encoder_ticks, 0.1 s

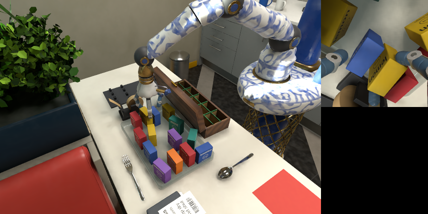R joints 12 54 -11 72 12 54 -30, 610 -175 92, 1 1 -100, 100 10 1, 73, tips 0 -50 147, 37 20 147, -36 20 146. Torso joints 577. Base. Camera 884 427 674, -36 -66 -66, -86 51 -4
2179,2668,1923,2872,2181,2661,1702,73,0,-50,147,37,20,147,-36,20,146,577,0,0,2048

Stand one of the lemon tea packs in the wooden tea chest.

2173,2620,1916,2869,2167,2709,1707,58,0,-50,147,26,19,145,-27,19,145,577,0,0,2048
